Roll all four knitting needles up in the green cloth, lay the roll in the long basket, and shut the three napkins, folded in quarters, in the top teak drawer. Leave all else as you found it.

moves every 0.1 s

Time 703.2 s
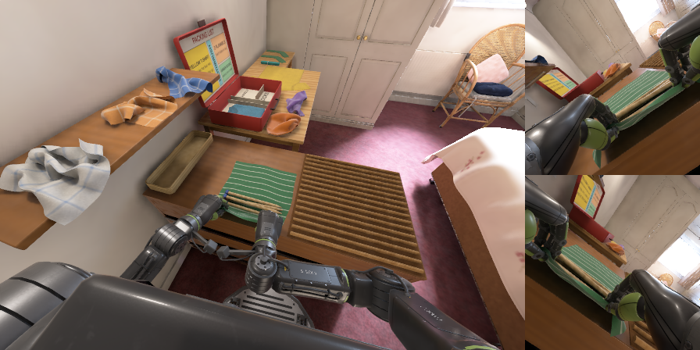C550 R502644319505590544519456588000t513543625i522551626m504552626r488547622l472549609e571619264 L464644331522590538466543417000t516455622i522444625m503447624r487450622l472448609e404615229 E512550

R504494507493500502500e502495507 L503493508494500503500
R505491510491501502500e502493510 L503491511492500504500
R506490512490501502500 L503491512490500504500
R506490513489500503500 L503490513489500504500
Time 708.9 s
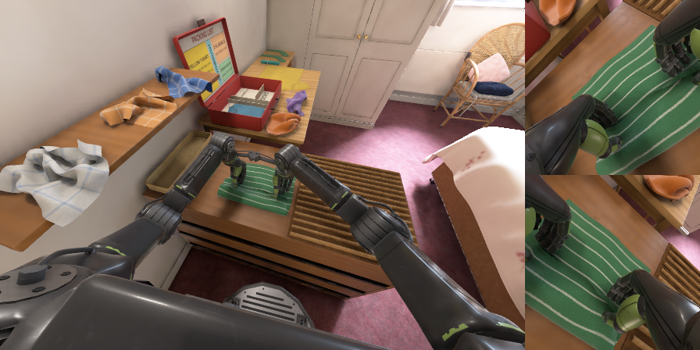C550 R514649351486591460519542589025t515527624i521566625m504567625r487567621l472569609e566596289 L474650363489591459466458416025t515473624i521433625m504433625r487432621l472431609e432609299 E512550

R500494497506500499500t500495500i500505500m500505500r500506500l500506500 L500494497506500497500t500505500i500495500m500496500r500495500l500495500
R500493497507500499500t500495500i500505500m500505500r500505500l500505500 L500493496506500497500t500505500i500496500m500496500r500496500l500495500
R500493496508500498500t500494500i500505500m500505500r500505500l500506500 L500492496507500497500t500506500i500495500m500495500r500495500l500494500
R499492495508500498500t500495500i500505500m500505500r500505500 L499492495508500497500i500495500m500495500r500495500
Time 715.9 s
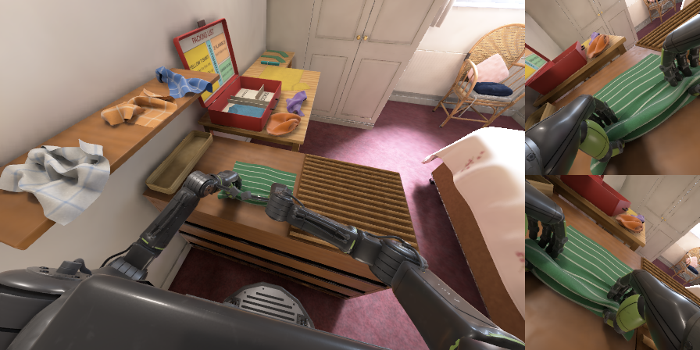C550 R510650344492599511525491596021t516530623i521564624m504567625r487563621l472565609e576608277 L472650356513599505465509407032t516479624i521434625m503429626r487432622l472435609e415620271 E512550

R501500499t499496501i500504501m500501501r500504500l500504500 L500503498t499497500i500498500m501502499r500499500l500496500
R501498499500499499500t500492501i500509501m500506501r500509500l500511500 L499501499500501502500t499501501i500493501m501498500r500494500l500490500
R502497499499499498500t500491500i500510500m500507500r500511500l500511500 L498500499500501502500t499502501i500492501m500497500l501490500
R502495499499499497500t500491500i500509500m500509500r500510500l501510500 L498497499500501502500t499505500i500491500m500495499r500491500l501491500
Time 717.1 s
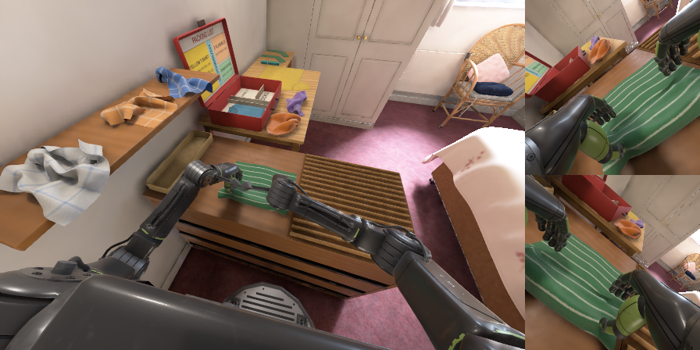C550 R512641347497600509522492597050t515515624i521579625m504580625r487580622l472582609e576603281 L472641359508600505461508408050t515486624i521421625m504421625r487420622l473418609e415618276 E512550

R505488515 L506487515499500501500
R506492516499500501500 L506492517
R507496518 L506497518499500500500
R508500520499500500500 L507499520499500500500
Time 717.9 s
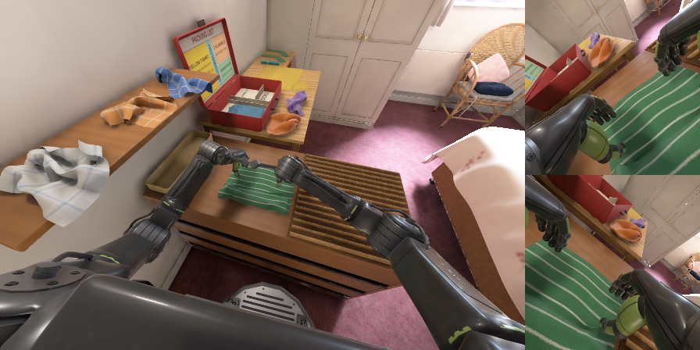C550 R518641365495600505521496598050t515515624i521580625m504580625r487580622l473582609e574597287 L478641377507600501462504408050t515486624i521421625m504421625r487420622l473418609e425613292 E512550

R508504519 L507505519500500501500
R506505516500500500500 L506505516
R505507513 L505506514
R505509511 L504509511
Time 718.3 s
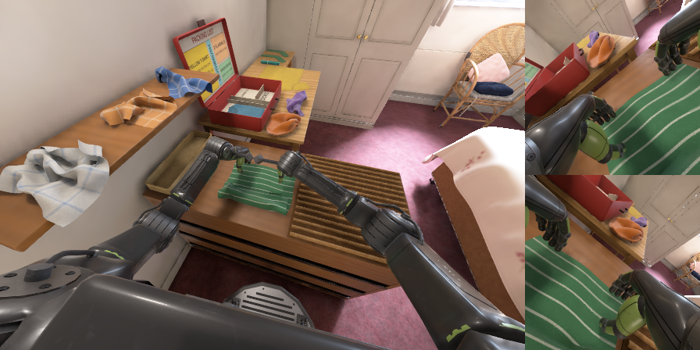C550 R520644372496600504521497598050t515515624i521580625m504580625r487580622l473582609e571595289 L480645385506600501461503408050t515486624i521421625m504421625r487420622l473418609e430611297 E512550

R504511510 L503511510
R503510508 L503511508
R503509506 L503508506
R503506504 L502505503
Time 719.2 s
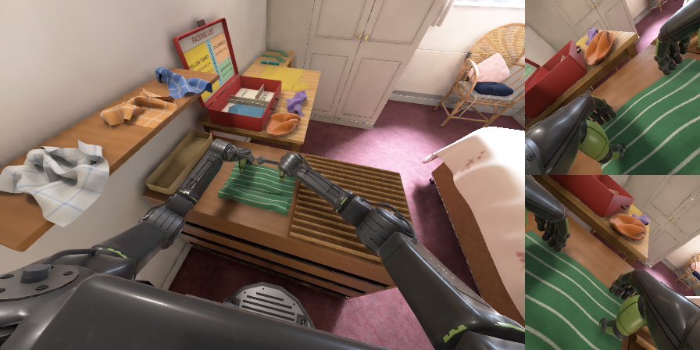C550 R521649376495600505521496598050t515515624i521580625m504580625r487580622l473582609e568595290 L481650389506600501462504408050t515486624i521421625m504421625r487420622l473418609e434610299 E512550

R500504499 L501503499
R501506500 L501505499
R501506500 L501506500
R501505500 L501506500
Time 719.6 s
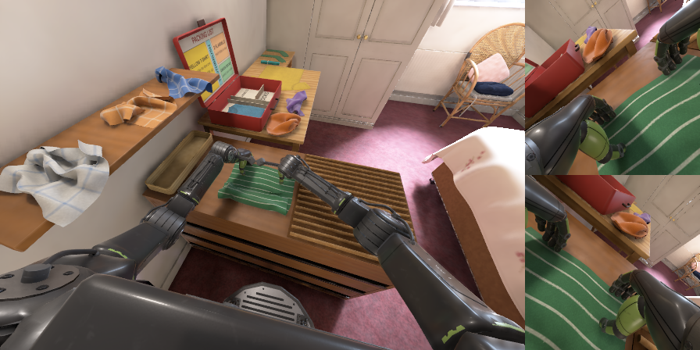C550 R521652376495600504521497598050t515515624i521580625m504580625r487580622l473582609e567596290 L482653389506600501462504408050t515486624i521421625m504421625r487420622l473418609e434611299 E512550

R501504500 L501504500
hold
hold
R500501499t500501500r500497500l500497500 L500503498t500498500r500504500l500504500
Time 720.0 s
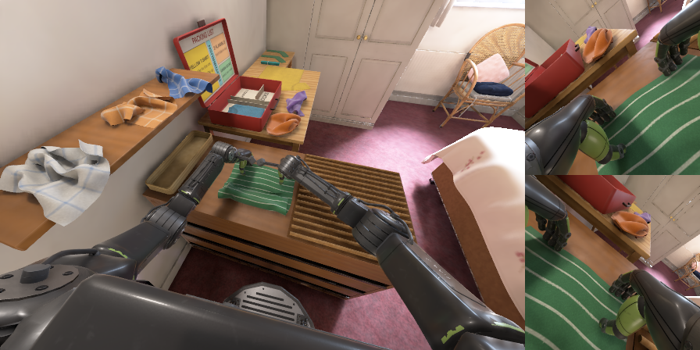C550 R522653377495600504521497598050t515514624i521580625m504580625r487580622l473581609e566596290 L482653390506600501462503408051t515487624i521421625m504421625r487421622l473418609e435610300 E512550

R500501498t500507500i500497500m500499500r500494500l500495500 Lt500492500i500503500m500502500r500506500l500506500
R500501497t500504500i500496500m500496500r500496500l500497500 L499503497t500495500i500504500m500504500r500503500l500503500
R501501497t501508500m500498500r500497500l500497500 L499503497t501492500m500502500r500503500l500502500
R501501497t500503500i500496500m500496500r500498500 L499503497t501484497i499508499m500504499r500503500l500503500
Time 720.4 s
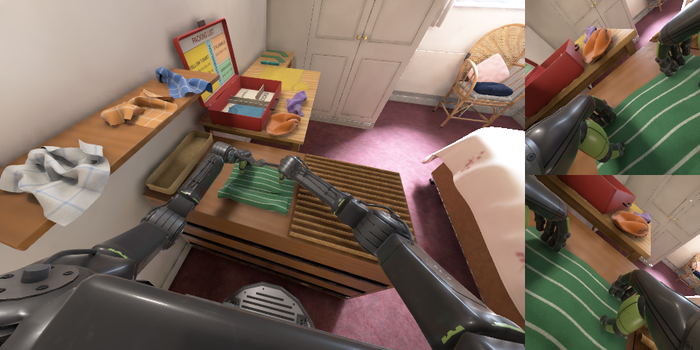C550 R521653376495600504521497598042t515520624i521576625m504577625r487575622l472576609e566596290 L481653389506600501461503408042t515481624i521425625m504424625r487426622l473423609e434611300 E512550

Rt500504500m500499500r500496500l500496500 L499503497t501481497i499509499m500505499r500503500l500504500
R501501497t501512498i500493499m500496499r500496500l500496500 L499503496t502477494i500512498m500508499r500504500l500504500
R501501496t500503500i500495500m500495500r500496500l500496500 L499501496t502480494i500512498m500509499r500505500l500505500
R500501496t500501500 L498501496t501485495i500510498m500508499r500506500l500506500
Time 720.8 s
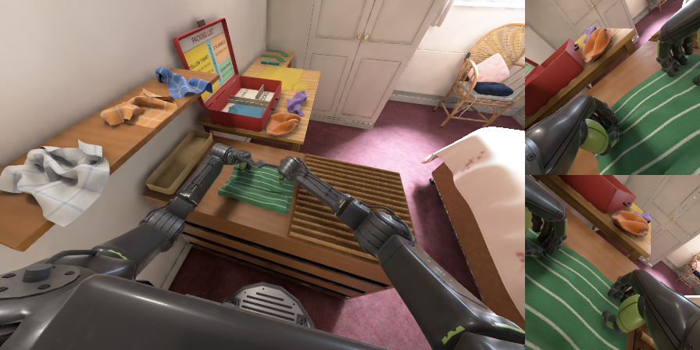C550 R521653375495600505521497598029t516527623i521569625m504572625r487570622l472572609e567597289 L481654388506600502461504408003t517455618i521440623m504434623r488432622l472430609e434611298 E512550

R500501496t499500501i500497500m500496500r500497500l500497500 L498500496i500507498m500507499r500506500l500506500
R500501496m500496500 L499500496t500499501i500504500r500506500l500506500
R501501496t500501500i500497500m500499500r500496500l500496500 L499500496t500502502i500503500m500503501r500505500l500505500
R501501495t500500501m500497501 L499500496t499503502i500502500r500504500l500504500
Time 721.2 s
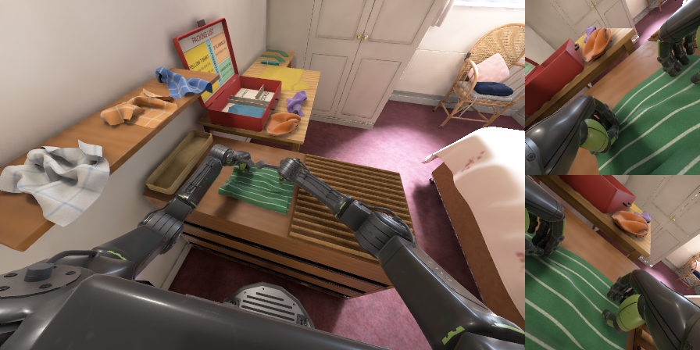C550 R521653374495600505521496598022t516530623i521566625m504568625r487566622l472568609e568597289 L480654387506600502462504408000t517454619i521443623m504439623r487439622l472437609e433612297 E512550

R500501495t500502500i500498500m500499500r500496500l500496500 L499500496t499503502r500504500l500504500
R500501496t501512497i500493498m500496499r500497500 L499500496t499503502i500501500m500501501
R500501496t502522492i499487496m500493497r500497500l500497500 L499500497t500500501i500502500m500501501
R500501496t502522491i499488496m500493497 L499501497t501491496i500506498m500504499r500502500l500501500
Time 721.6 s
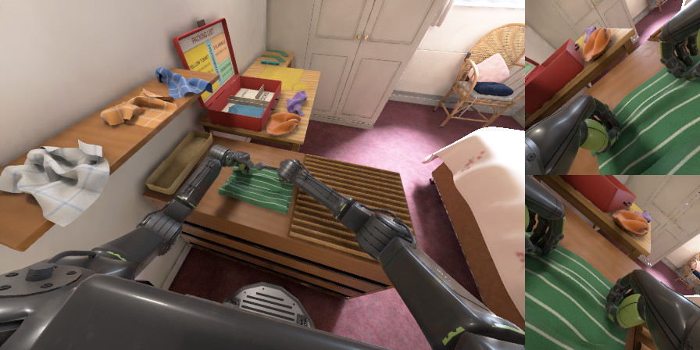C550 R521653373495600505521496598000t517546619i520557623m504562623r487562622l472564609e568598288 L480653386506600502462504408000t516456621i521444623m504441623r488442622l472440609e432612296 E512550

R500500496t501514494i500492497m500494498r500497500l500497500 L499501496t502487494i499508497m500505499r500502500l500502500
R500499496t501508497i500493498m500496500r500497500l500497500 L499501496t502487494i499509497
Rr500497500 L499500496t502488495m500503500r500501500
R500499497t501507497i499491497m500497500r500497500l501497500e502498502 L499500496t502488495i500510497r500501500l501501500
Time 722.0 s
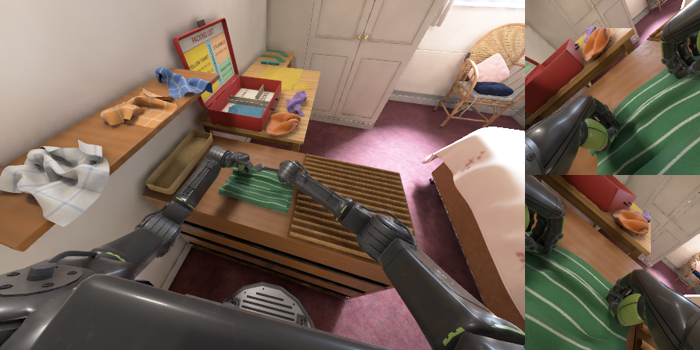C550 R520654372495600505521496598000t516551617i521557624m504557623r487559622l472561609e569599287 L479653384506600502462504408000t515451619i520444624m504445623r488444622l472442609e431613295 E512550

R499499496t502508497i499489497r500497500l501497500 L499501496t502488494i500512496m500503499r500502500l500502500
Rm500497500l500497500 L499501496t503487494m500504499r500503500l500503500
R500499497t502509497i500488496r500498500l500498500
Rt502510496i500487495m500497499r500498500l500498500 Li499512495
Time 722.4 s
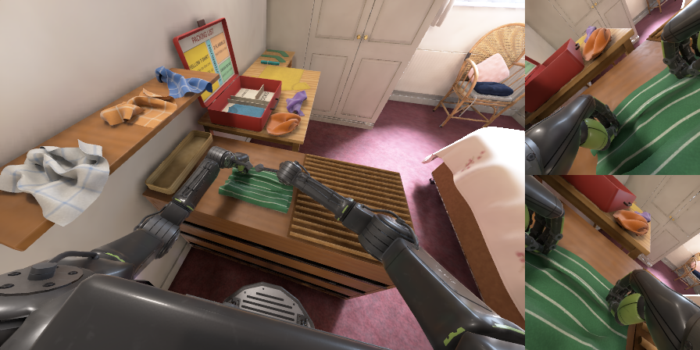C550 R520653371496600505521496598000t516551618i521557624m504555623r487556622l472557609e570598288 L479653384506600502462504408000t516451619i522444624m504447623r488447622l472445609e431613295 E512550

R500500499m500496499r500497500l500498500 Lt503486494m500503499r500501500l500501500
Rt502511495i499486495l500498500 Li498513496r500501500
Rl500498500 Li498513495
Ri498486495m500496499r500499500 Lt503486493i499514495m501504499r500501500l501501500
Rt503512494r500499500l500499500 L500502498t503485492r500502500l501502500
Rl500499500 Li499514494
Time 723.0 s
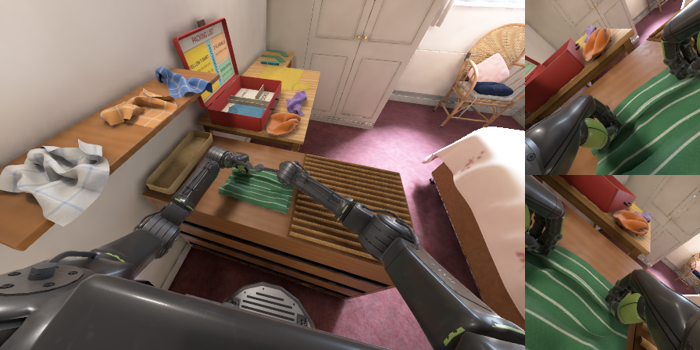C550 R520653371495600505521496598000t515551619i521556625m504554624r487553622l472554609e570598288 L479653384506600502462504408000t515451620i522445625m504448624r488449622l473447610e430613295 E512550

Rt503513494i499485494m501496498r500499500l500499500 Lm500504498
Rr500499500
R501500499l500499500 L501501498
R500497498r500499500 L500498498500500500500
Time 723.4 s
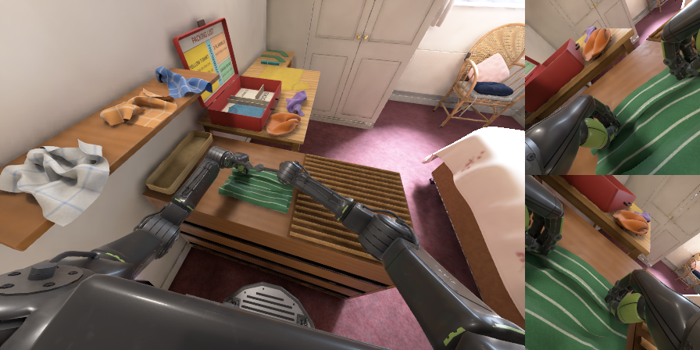C550 R520653371495600505521496598000t515551620i523556625m505553624r487551622l472553609e570598288 L479653384506600502462504408000t515450620i522445625m504448624r488450622l473448609e430613295 E512550

R500493497501500500500t503513493 L500495497
R500490497502500499500m500495498 L500490497502500499500
R499488496503500499500 L500487496503500499500
R499487496503500500500 L499486496503500499500
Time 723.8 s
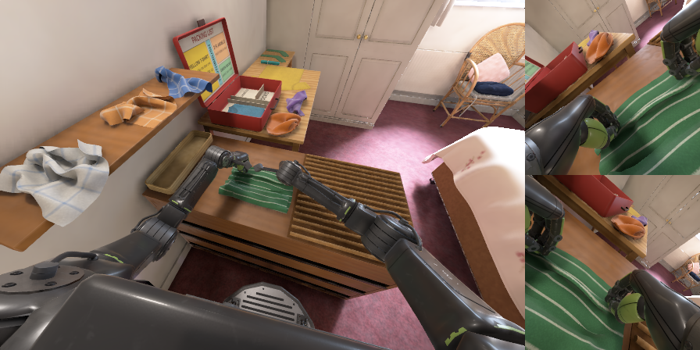C550 R520649369496600508521493597000t516551619i523556625m504553624r487551622l472553609e571598287 L479649382507600504462507408000t515450620i522445625m504448624r488450622l473448609e429614293 E512550

R500487495503500500500 L499487496503500499500t500506505i499503501m500502502r500503500l500503500
R500487495503500499500i497485494l500499500 L499487495503500499500
R498488493504500499500t499492505i498495500m500498501r500496500l500496500 L499487493503500499500t500503503i499506500m500504501
R497488491505500499500i499495500 L498487491504500498500t500498500i499508498m500505499
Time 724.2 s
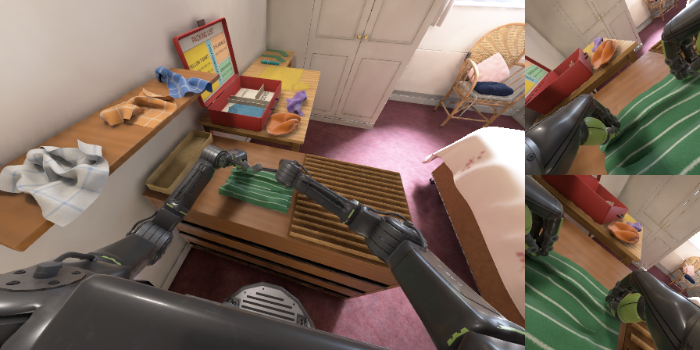C550 R519644368497599512521488597000t515550621i521556626m504552624r487550622l472551610e573599286 L478645381509599508462511408000t515456625i522446627m504450626r488453622l473450609e426615291 E512550

R498489491505500499500t500495504i500493499m500497501 L498489491505500498500t500500499i499504498m500500499r500497500l500497500
R499493494t501502499i499492497m500498499r500503500l501503500 L499493494t500500499i499503499
Rt500500499i499493498m500499499 Lr500497500
Lt501496499i500505499m500501500
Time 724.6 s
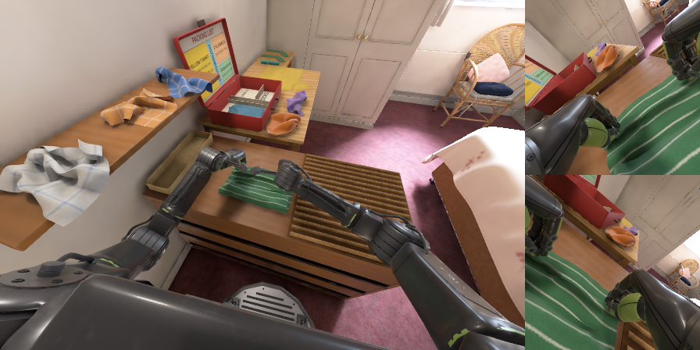C550 R519642366498599517521484596000t515546623i521554626m504551625r487550622l473552609e575599285 L478642379511599513462516409000t515457624i521447626m504450625r488450622l473448609e424616288 E512550

Rt501501500m500499500
Rt500501500 Lt500497499
Ri500495498 Lt500499500i499503499m500500499
hold
R501499500t500500499i500496499r500501500l500501500 Li499502499l500499500
R502500501498500501500t500496500i500500499m500502499r500503500l500503500 L501500501499500501500t501501499i500499499m500497500r500497500l500497500
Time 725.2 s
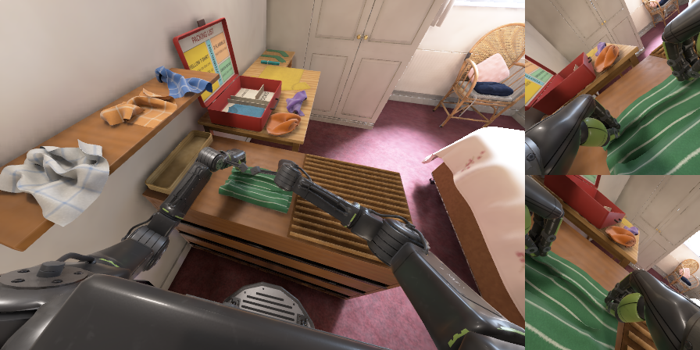C550 R519642366498599517521484596000t515545623i522554627m504551625r487551622l473553610e575599285 L478642379511599513462516409000t514458625i521449626m504450625r488449622l473447609e424616288 E512550

R503501502497500501500t500490500i500505499m500508500r500508500l500505500 L501501503497500501500t501506499i500494500m500492500r500492500l500492500
R503502503496501501500t500489501i500510500m500508500r500508500l500505499 L501502504496500502500t501507499i500492500m500492500r500492500l500492500
R503503504496501501500t500490501i500509500m500509500r500508500l500508500 L500503504495499502500t501508500i500489500m500492500r500492500l500492500
R504503504495500501500i500504500m500505500l500507500 L501503504495499502500i500493500l500495500
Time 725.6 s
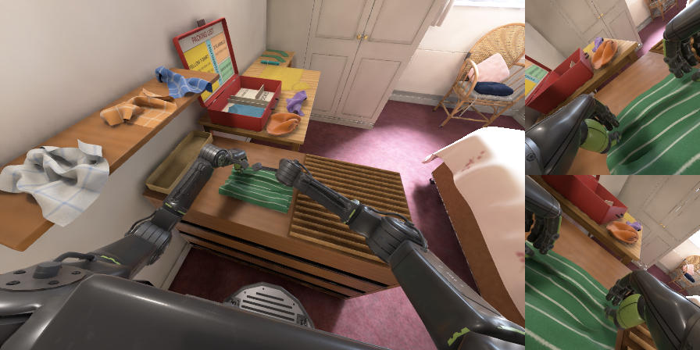C550 R520643367497599511522490597012t515534624i522562626m504559625r487560622l473560609e574598286 L478644380508599507463510408009t515465624i521441626m504441625r488440622l473438609e426614292 E512550

R504503504495500501500t500494500i500503499m500505500r500505500l500508500 L501503505495500502500t500506501i500494500m500494501r500495500l500494500
R504503504495500502500t500496500 L501504506495500502500t500504500l500496500
R504503504495501502500t500496500i499504500m500505500r500505500l500505500 L500504505495500502500t500505500i500495500m500495500r500495500l500495500
R504503504495501501500 L501503504496499502500
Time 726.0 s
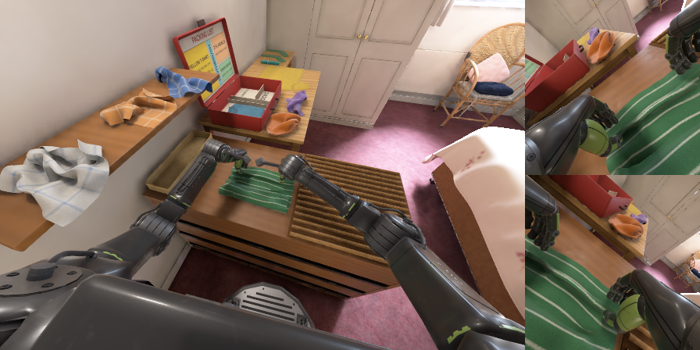C550 R521645369495600503523499597022t514528624i521565625m504565625r487566622l473568609e572597288 L478646383506600499462501407021t515471624i521435626m504435625r488435622l472432609e429612296 E512550

R503503504495500501500t501496500i500505500m500505500r500505500l500505500 L501502504496499502500t500505500i500495500m500496500r500495500l500496500
R503502503496500501500 L501502504496500502500
R503502502497500501500t500495500i500505500m500505500r500505500l500505500 L500502503497500502500t500505500i500496500m500495500r500495500l500495500
R502502502497500501500l500503500 L500501502498500501500
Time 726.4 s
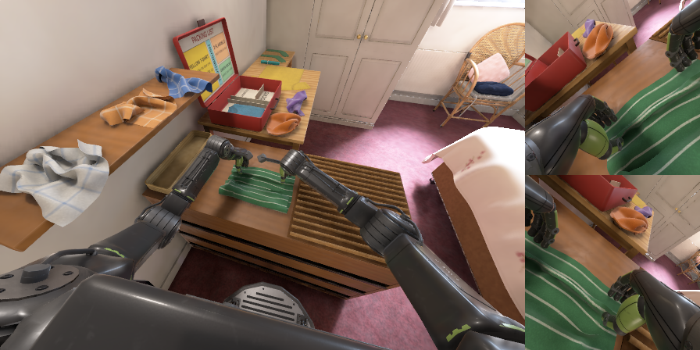C550 R522647370493600496523505597032t515524624i521571625m504570625r487571622l473573609e570595289 L478648384503600493463495407031t515476624i521430626m504430625r487429622l472427610e432609300 E512550

R502500501m500502500 L501500501498500501500
L501499501
hold
R501499499
hold
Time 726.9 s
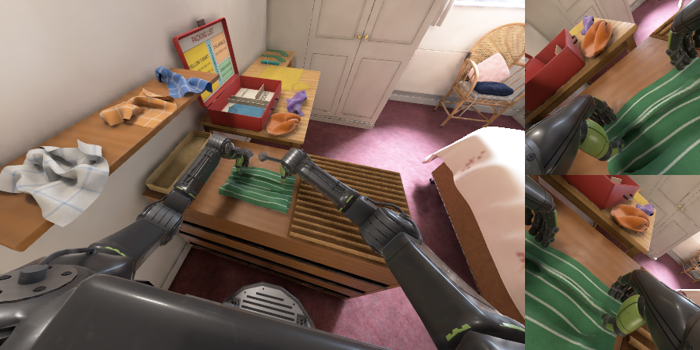C550 R522647371493600494523507597036t515522624i521572625m504573625r487573622l473575609e570595290 L478648385502600491463493407035t515478624i521428626m504427625r487427622l472425610e432608301 E512550

R501501500 L500500499
R502504501 L500503499
R502507502499500500500 L501506500
R502508503 L501508501499500500500
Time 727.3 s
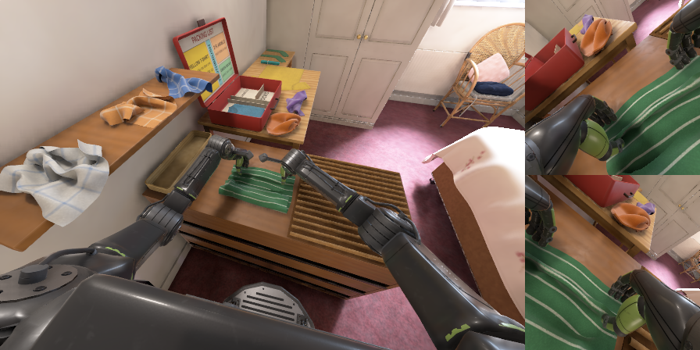C550 R523650372493600494523508597036t515522624i521572625m504573625r487573622l473575609e569595290 L478650385502600491463492407036t515478624i521428626m504427625r487427622l472425610e433609301 E512550

R502507504 L501507502
R502506504499501500500 L501505502
R502503505 L501502503
R503500506500500500500 L501500504
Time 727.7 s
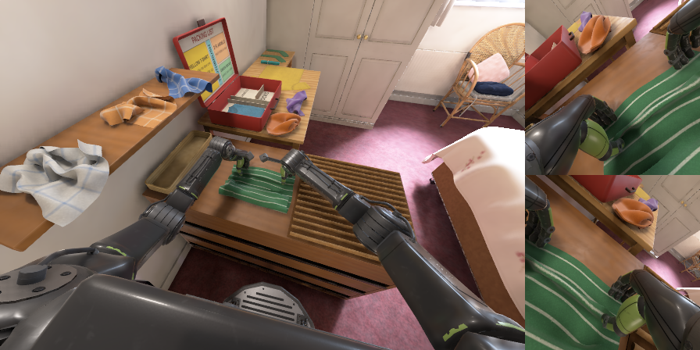C550 R523652374493599492524509597035t515522624i521572625m504572625r487573622l473575609e566595291 L478652386502600490463492407035t515478624i521429626m504428625r487427622l472425610e434608302 E512550

R504500506m500501501 L503500506i500499500
R504500507 L504500507m501499501
R503499507 L504500508
R503499507m500502501 L504500510i500498500
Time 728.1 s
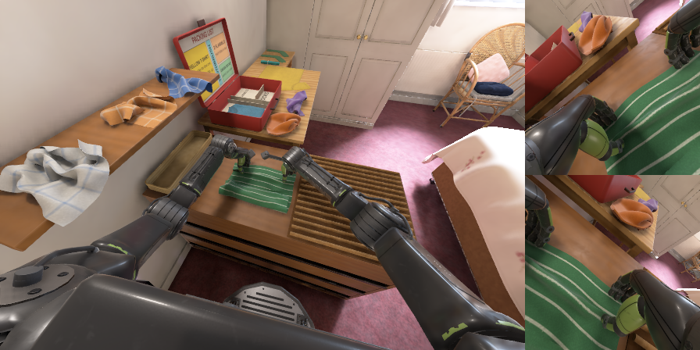C550 R525652377493599493523509597035t515522624i521572625m504571625r487573622l473575609e564593292 L479652390502600490463492407035t515479624i521429625m504429625r487427622l472425610e437606304 E512550

R503499507 L503500510m500498501
R503500506m500503501 L503500508m500497501
R503500504 L503500506
R502500503e498494504 L503500505m499496501
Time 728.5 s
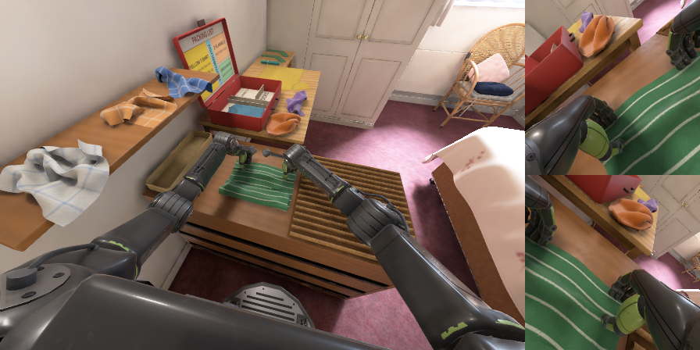C550 R526652380493599492523509597035t515522624i521572625m504571625r487573622l473575609e562591294 L480652394502600490463492407035t515479624i521428625m505429625r487427622l472425610e440603308 E512550

R501500502502500500500e502494503 Li501499500
R500500500503500500500m500503501e505498500 L501501499502500499500
R499501498505500499500e506503497 L501501498505500498500i501500500
R498501497508500498500m500503501 L501502497508500497500i500501500
